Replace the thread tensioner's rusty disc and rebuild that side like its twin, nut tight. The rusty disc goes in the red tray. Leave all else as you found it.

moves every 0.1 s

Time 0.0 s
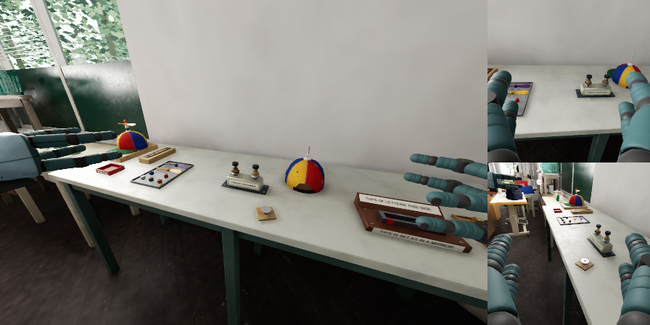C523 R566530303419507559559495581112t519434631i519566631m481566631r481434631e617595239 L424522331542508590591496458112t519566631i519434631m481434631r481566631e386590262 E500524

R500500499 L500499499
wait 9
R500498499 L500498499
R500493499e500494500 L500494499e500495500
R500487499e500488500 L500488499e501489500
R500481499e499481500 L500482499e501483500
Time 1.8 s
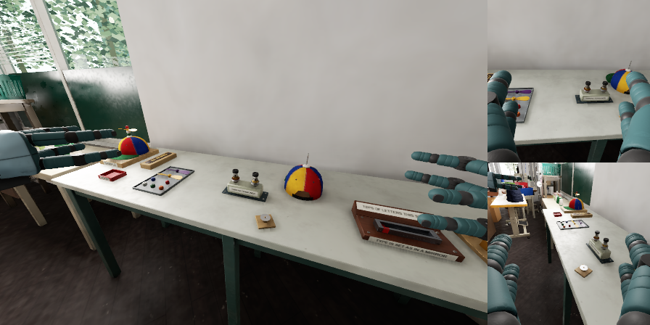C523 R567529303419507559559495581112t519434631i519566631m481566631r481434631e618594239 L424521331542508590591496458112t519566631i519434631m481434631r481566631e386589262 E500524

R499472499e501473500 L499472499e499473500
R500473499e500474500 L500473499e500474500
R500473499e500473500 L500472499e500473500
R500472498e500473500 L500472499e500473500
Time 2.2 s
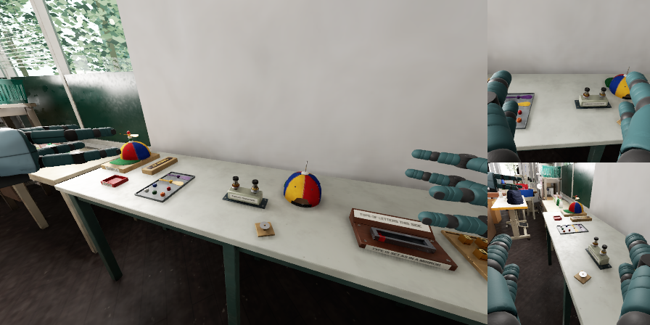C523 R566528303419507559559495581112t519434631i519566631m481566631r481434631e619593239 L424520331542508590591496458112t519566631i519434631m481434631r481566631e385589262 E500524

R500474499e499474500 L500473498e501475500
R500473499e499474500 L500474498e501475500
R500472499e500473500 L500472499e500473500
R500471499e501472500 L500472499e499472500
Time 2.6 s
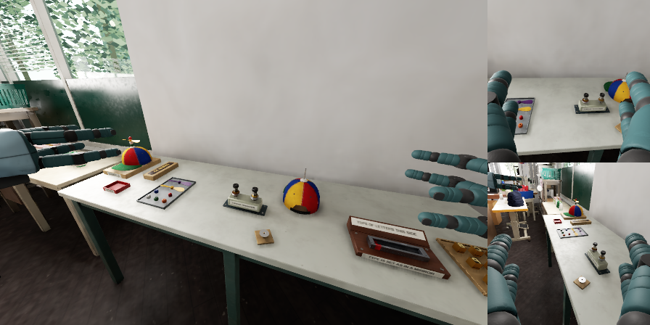C523 R566528303419507559559495581112t519434631i519566631m481566631r481434631e618594239 L424521331542508590591496458112t519566631i519434631m481434631r481566631e385589262 E500524

R500474498e500474499 L500474499e500474500
R500474499e500475500 L500474498e500475500
R500476499e499476500 L500475499e501476500
R500474499e500475500 L500474499e500474500
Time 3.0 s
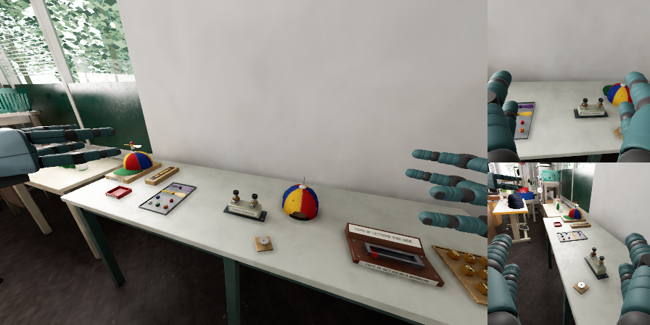C523 R566528303419507559559495581112t519434631i519566631m481566631r481434631e618593239 L424520331542508590591496458112t519566631i519434631m481434631r481566631e385589262 E500524

R500475499e500475500 L500474499e500475500
R500474498e500475500 L500474499e500475500
R500477498e498477499 L499477498e502478499
R500482498e496482498 L499482498e503483498
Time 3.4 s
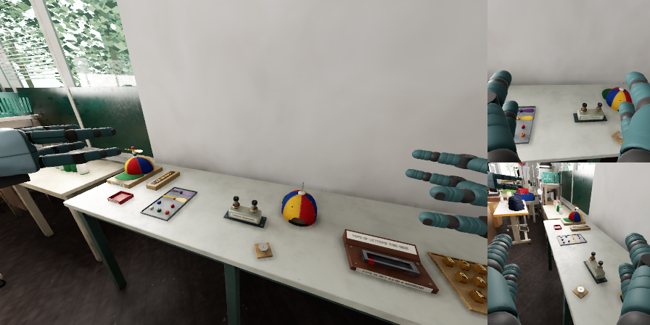C523 R567528303419507559559495581112t519434631i519566631m481566631r481434631e618593239 L424520331542508590591496458112t519566631i519434631m481434631r481566631e385588262 E500524

R499489499 L500489499e503490499
L500495499
hold
hold
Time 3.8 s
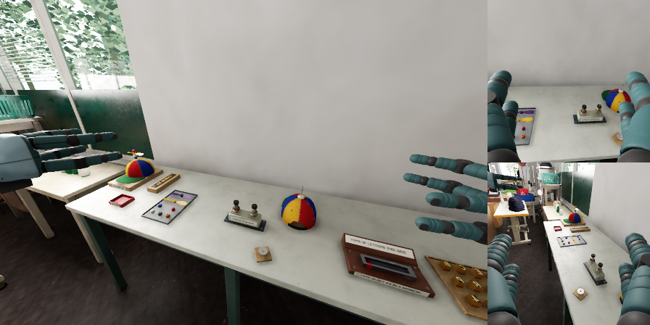C523 R566530303419507559559495581112t519434631i519566631m481566631r481434631e617595239 L424522331543508590591496458112t519566631i519434631m481434631r481566631e386591262 E500524

hold
hold
B501502499
L500499499 B505508494
B510516488
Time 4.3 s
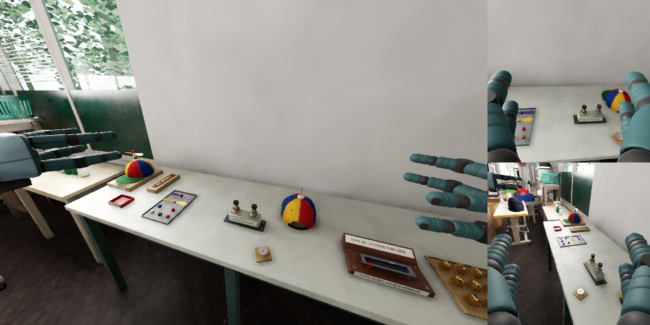C523 R566530303419507559559495581112t519434631i519566631m481566631r481434631e617595239 L424522331542507590591496458112t519566631i519434631m481434631r481566631e385591262 E500524

B516524481
B522532475
R497499501 B527539469
B531545465
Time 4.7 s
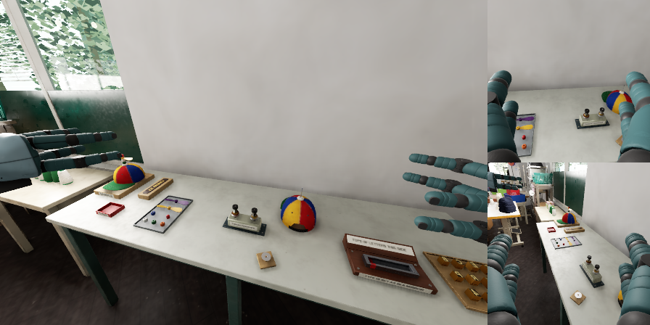C523 R566530303419507559559495581112t519434631i519566631m481566631r481434631e617595239 L424522331542507590591496458112t519566631i519434631m481434631r481566631e386591262 E500524

B534550461
B537553458
B539556456
B540557455
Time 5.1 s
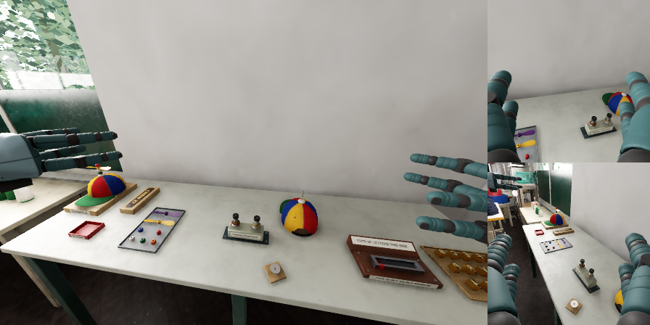C523 R566530303419507559559495581112t519434631i519566631m481566631r481434631e617595239 L424522331542507590591496458112t519566631i519434631m481434631r481566631e386590262 E500524

B540558455
B539556456
B537554458
B535550460
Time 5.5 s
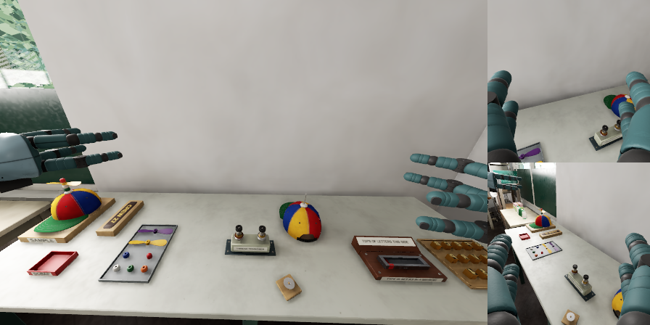C523 R567530303419507559559495581112t519434631i519566631m481566631r481434631e618595239 L424522331543508590591496458112t519566631i519434631m481434631r481566631e387590261 E500524

B532546464
B527540468
B522534474
B517526480
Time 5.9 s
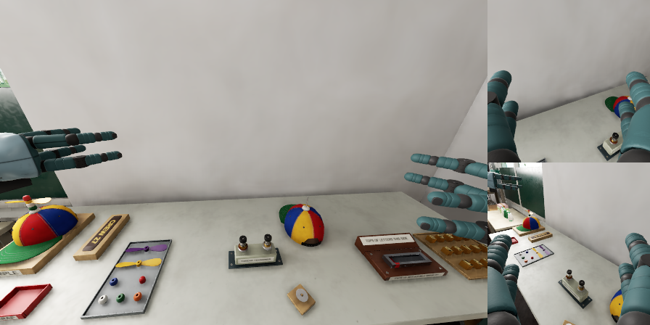C524 R567530302419507559559495581112t519434631i519566631m481566631r481434631e618595238 L424523330543508590590496458112t519566631i519434631m481434631r481566631e387590261 E500524

B512518486
B507510492
hold
hold
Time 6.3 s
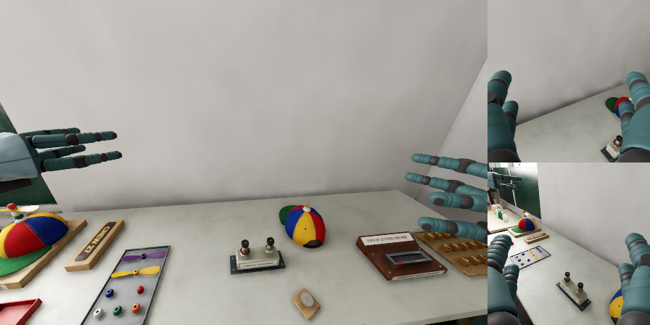C524 R567530302419507559559495581112t519434631i519566631m481566631r481434631e618595238 L424522330543508590590496458112t519566631i519434631m481434631r481566631e387590261 E500524

hold
hold
hold
hold
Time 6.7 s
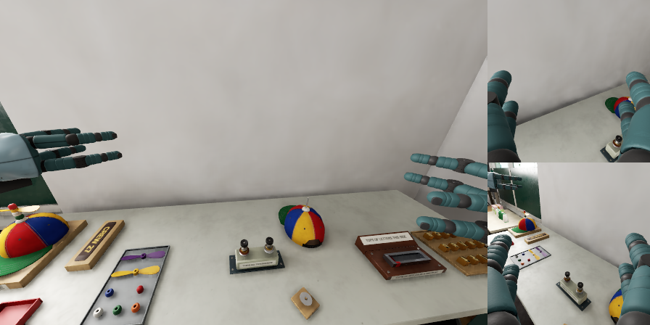C523 R566530303419507559559495581112t519434631i519566631m481566631r481434631e617595239 L424522331542508590591496458112t519566631i519434631m481434631r481566631e386590262 E500524

hold
hold
E501502
E511519
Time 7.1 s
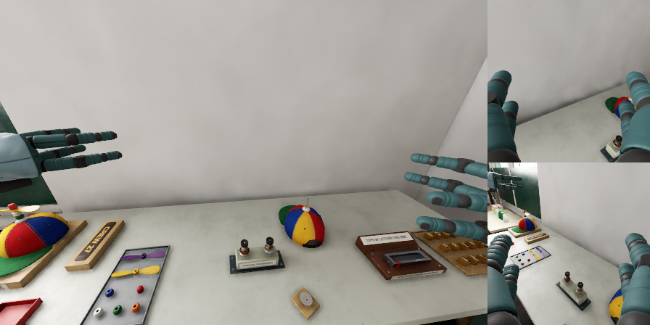C524 R567530303419507559559495581112t519434631i519566631m481566631r481434631e618595239 L424522331543508590590496458112t519566631i519434631m481434631r481566631e386590262 E500524

E527548
E545579
E556599
E556599
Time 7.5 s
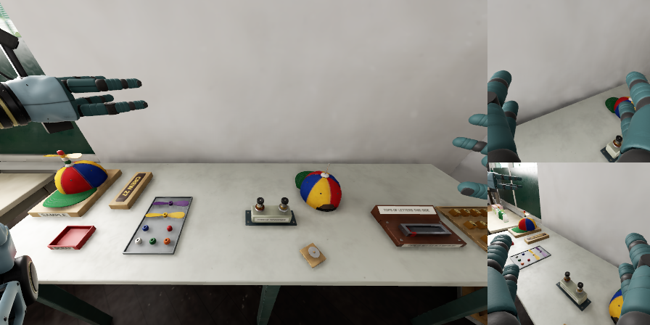C539 R577525294429507570570495571112t519434631i519566631m481566631r481434631e618590223 L440517343556508583583496445112t519566631i519434631m481434631r481566631e392585280 E509539

E543577
hold
hold
hold
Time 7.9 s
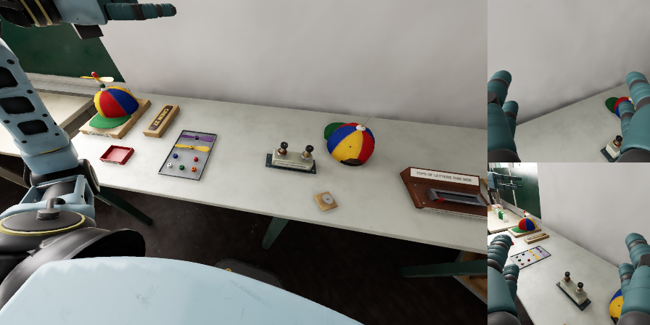C554 R585520285440507580580495560112t519434631i519566631m481566631r481434631e615585209 L457512354567508574574496433112t519566631i519434631m481434631r481566631e401580299 E517554

hold
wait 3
L500500499
L503501501499500500500
L510505504497500500500
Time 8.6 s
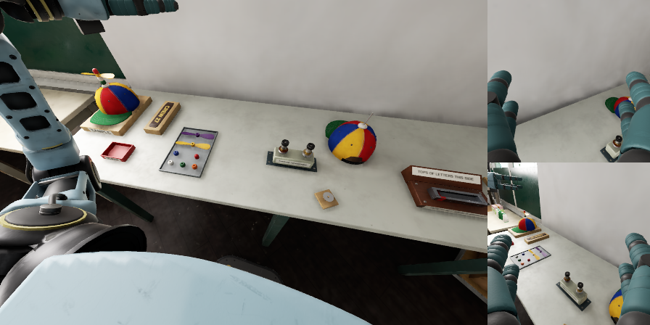C554 R585520285441507580580495560112t519434631i519566631m481566631r481434631e615585209 L458512355567508574574496433112t519566631i519434631m481434631r481566631e401580300 E517554

L519510508495501501500
L528516512492501502500e504494508
L537522515490501502500
L544529517488500503500
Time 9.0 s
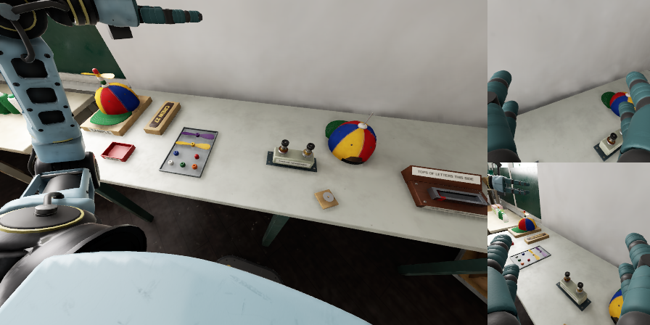C554 R585520285441507580580495560112t519434631i519566631m481566631r481434631e615585209 L468518359568516572574491433112t519566631i519434631m481434631r481566631e402578302 E517554

L549537517487499504500e505488511
L552546517486498506500e504486511
L552555516486496507500e504485511
L549563515486495509500e504484511
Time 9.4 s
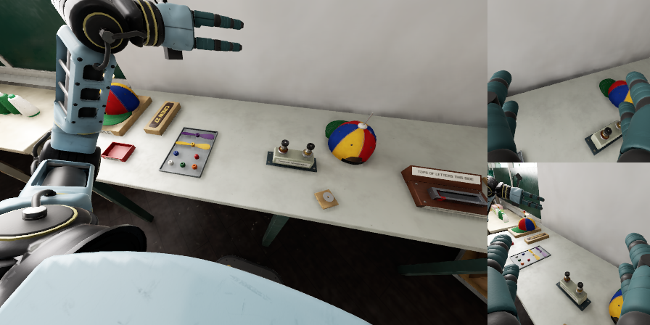C554 R585520285441507580580495560112t519434631i519566631m481566631r481434631e615585209 L486535366563533570577485437112t519566631i519434631m481434631r481566631e404574306 E517554

L544571513487494510500e503484510
L536576511488493511500e501484508
L527580508489492511500e501485507
L517581506490492511500e500486505
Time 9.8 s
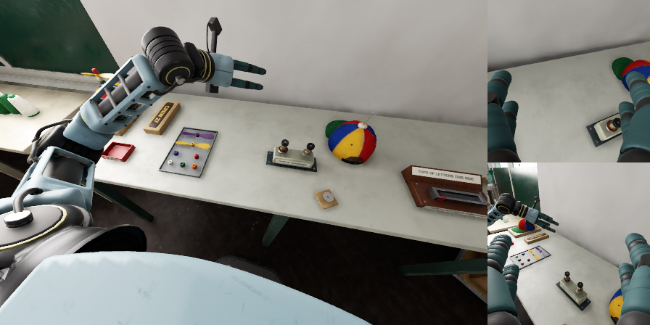C554 R585520285441507580580495560112t519434631i519566631m481566631r481434631e615585209 L498561370552550569584488446112t519566631i519434631m481434631r481566631e404568309 E517554

L508580503492492511500e500487504
L500576502493492511500e499488503
L493570500494492510500e498489502
L488561499496493509500e498490501
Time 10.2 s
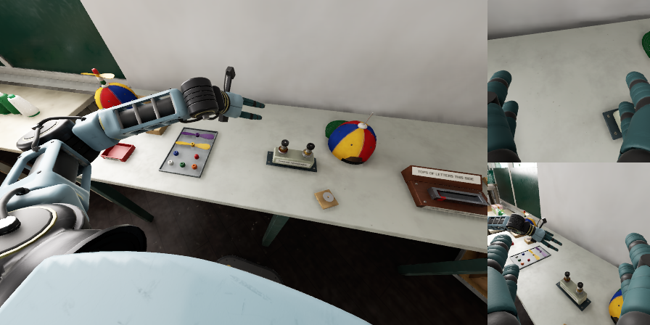C554 R585520285441507580580495560112t519434631i519566631m481566631r481434631e615585209 L498587371538561570589494456112t519566631i519434631m481434631r481566631e404565310 E517554

L486551498497494507500e499491501
L486540498497495506500e499493501
L488529498498497504500e499496500
L492518499499498503500e501497501
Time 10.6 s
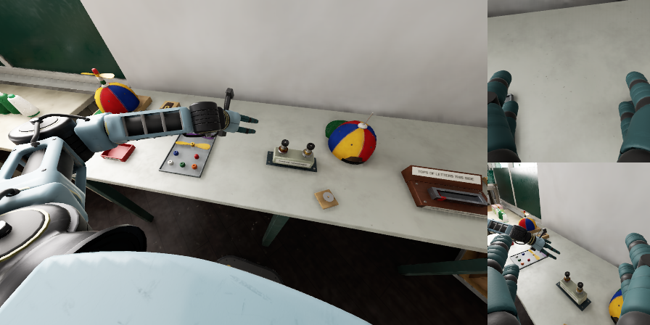C554 R585520285441507580580495560112t519434631i519566631m481566631r481434631e615585209 L493600370531565570592499461112t519566631i519434631m481434631r481566631e403562310 E517554

Le499499500
hold
hold
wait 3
L500499498
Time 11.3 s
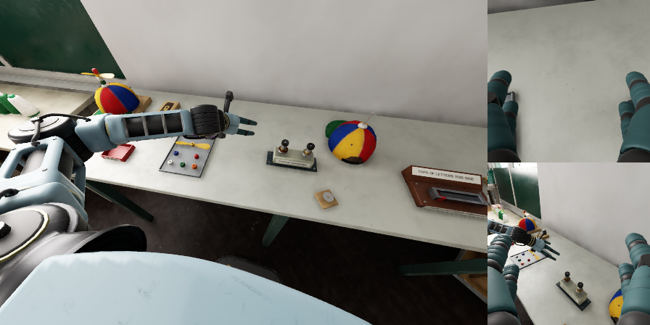C554 R585520285440507580580495560112t519434631i519566631m481566631r481434631e615585209 L493602371529565570592500461112t519566631i519434631m481434631r481566631e403562310 E517554

L499499498
hold
L499499499
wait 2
Rt500507500i500493500m500493500r500507500 Lt500493500i500507500m500507500r500493500
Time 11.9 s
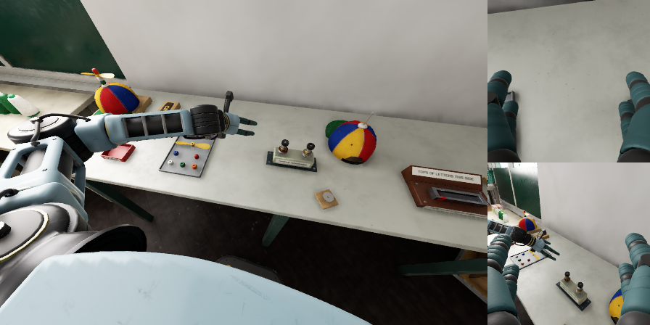C554 R585520285440507580580495560112t519434631i519566631m481566631r481434631e615585209 L493602370529565570592500461112t519566631i519434631m481434631r481566631e403562310 E517554

Rt500512500i500488500m500488500r500512500 Lt500488500i500512500m500512500r500488500
Rt500511500 Lt500488500i500512500m500512500r500488500
Rt500511499i500489499m500489499r500511499 Lt500489500i500511500m500511500r500489500
Rt500511500i500489500m500489500r500511500 Lt500489500i500511500m500511500r500489500
